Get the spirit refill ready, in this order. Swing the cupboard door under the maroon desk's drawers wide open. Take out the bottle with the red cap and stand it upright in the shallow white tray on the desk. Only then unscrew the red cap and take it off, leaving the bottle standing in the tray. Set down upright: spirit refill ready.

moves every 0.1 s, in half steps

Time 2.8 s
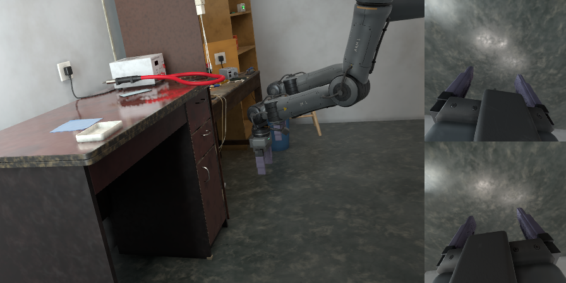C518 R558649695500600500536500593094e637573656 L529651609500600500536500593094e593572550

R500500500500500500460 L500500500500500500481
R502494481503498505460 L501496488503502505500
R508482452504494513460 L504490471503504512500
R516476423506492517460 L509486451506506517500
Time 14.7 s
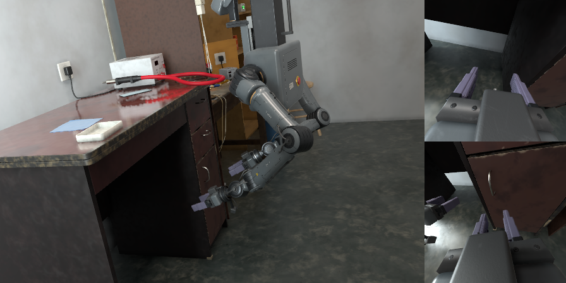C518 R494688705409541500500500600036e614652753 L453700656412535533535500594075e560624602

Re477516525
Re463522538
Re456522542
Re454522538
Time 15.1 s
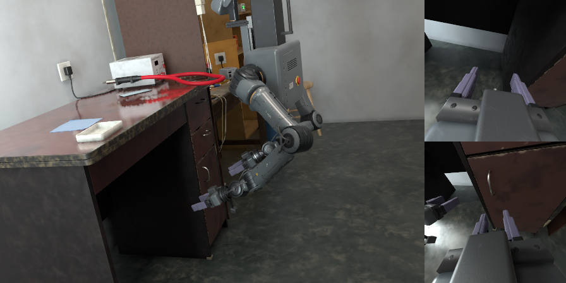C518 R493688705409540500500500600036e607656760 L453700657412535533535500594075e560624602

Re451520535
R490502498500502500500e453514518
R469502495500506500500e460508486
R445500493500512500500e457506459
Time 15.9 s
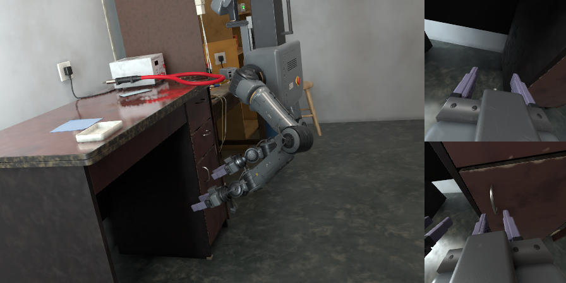C518 R471689703409540512514500599036e585659751 L452700656412535533535500594075e560624602

R445500505500504500500e453498485
R464500504e455502504
R484500503e463504516
Re470504521
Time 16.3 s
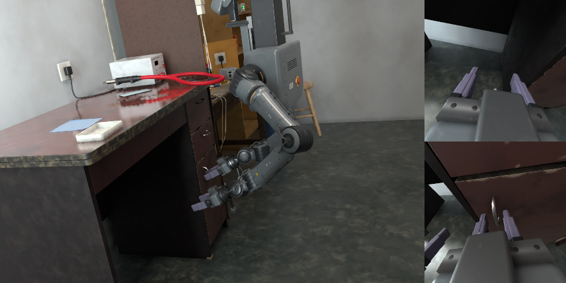C518 R464689704410540513515500599036e575659751 L453700656412535533535500594075e560624602

R500500500500500500464e476502519
R492500502e487500504
R487500502e497498495
hold
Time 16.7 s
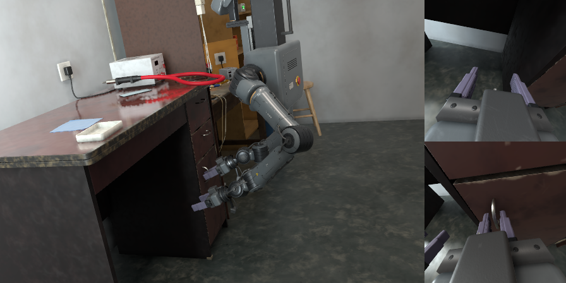C518 R463689704410540513515500599016e572659752 L453700656412535533535500594075e560624602

hold
hold
hold
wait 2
R515502495500492500500
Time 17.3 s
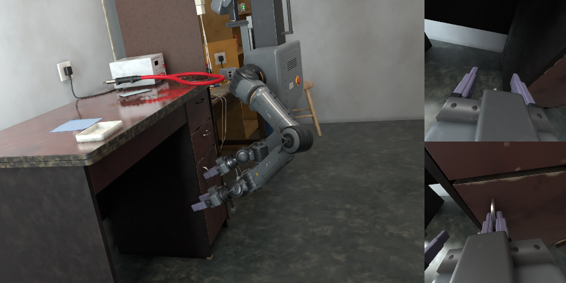C518 R463689705409540513514500599009e572659752 L453700657412535533535500594075e560624602

R532502493500484500500
R557500490500474500500
R575500490500468500500
R578500495500464500500
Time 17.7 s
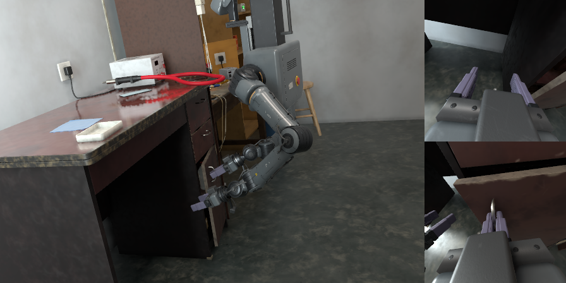C518 R473689703409541496496500600009e580661766 L452700656412535533535500594075e560624602

R570500501500464500500e532498602
R563500507501466502500e526490603
R561500510501466502500e523482602
R563502516500466500500e518472605
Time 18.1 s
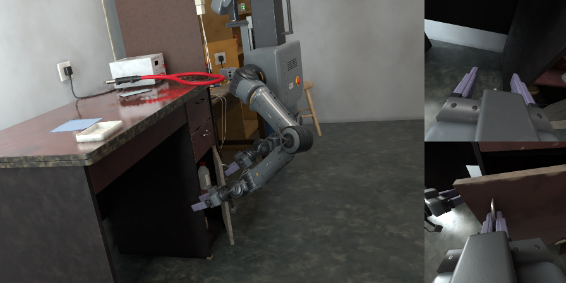C518 R489689704413541471469500595009e587659789 L452700656412535533535500594075e560624602

R566502521500464500500
R564502526500464500500
R561502530501466502500 L502500504
R557502534501466502500 L510498520501500502500
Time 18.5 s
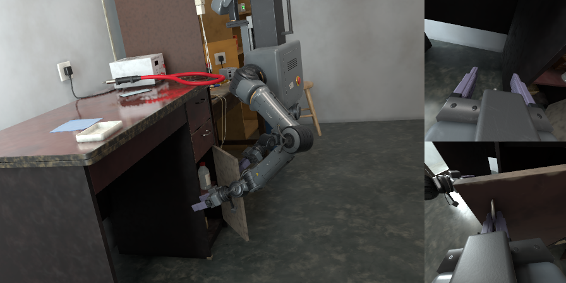C518 R504689709424540449444501583009e590650812 L453700657412535533535500594075e560624602

R554502538502464499500 L523498542502500504500
R555502544502464499500 L536500560502498504500
R553502550500464500500 L543500575502498504500
R548502552500464500500 L547500582501498506500
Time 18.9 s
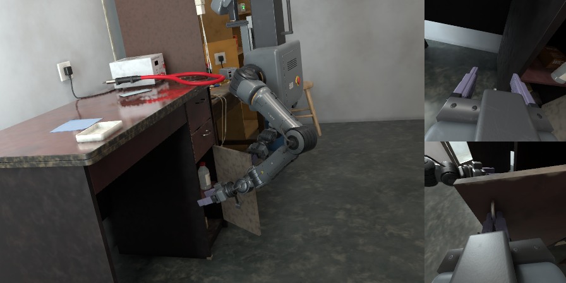C518 R516689718441540430424501564009e591636830 L460700669411532533534500594075e565627609

R544502554500466500500 L547498582502498508500
R538502555501466502500 L546498580503498505500
R534502557501464502500e488442544 L546498580503500505500
R530502561500464500500 L546498580501500506500
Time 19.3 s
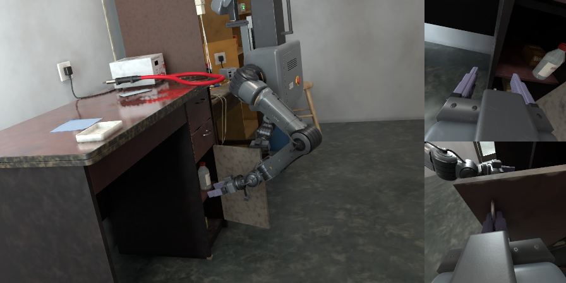C518 R526689731462540416409500541009e590622842 L470700687409527532533500594075e572631621

R526502563502466499500 L547500582501498506500
R521504565503466501500 L548500579503498505500
R516504565501466502500 L546500575503500505500
R511502555500472500500 L536498565502500504500
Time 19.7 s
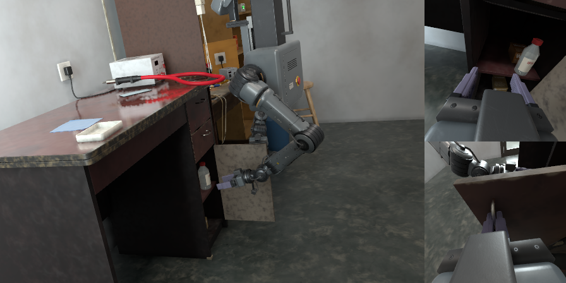C518 R532689745486540409401500515009e587613847 L481700705408522531532500595075e577634633

R505502538502480499500 L526498549502500504500
R499502516 L516500523
R496502502500498500500 L506500504
hold
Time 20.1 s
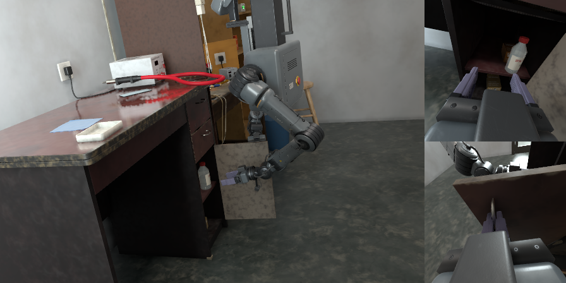C518 R533689750494541409400500506009e585611848 L485699712407520531532500595075e578635638

hold
L498500501
hold
L499500503
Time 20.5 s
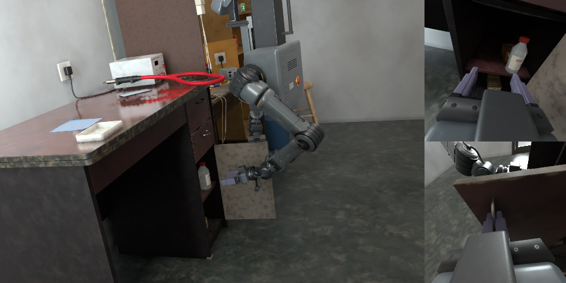C518 R533689750495540409400500506008e585611848 L485699712407521531532500595075e578635638

hold
hold
R496502500500500500531 L489500523500502500500
L479500548501506502500
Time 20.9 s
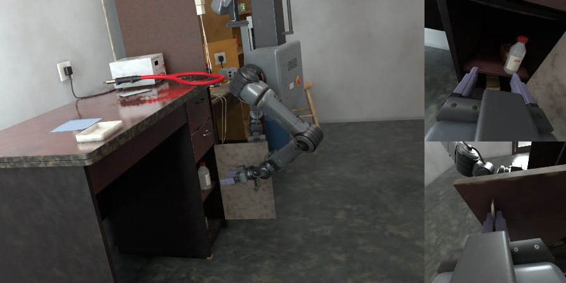C518 R533689750495540409400501506008e585611848 L483699715408520532533500594075e577636639

L473498567502510504500
L471498577502512504500
L474498569501510502500
L479498553501508502500
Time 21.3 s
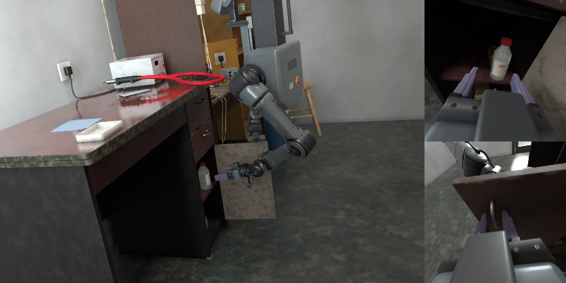C518 R533689750495541409400501506038e585611848 L477699731410518539540500592075e571644645

L490498529
hold
L502500499
hold
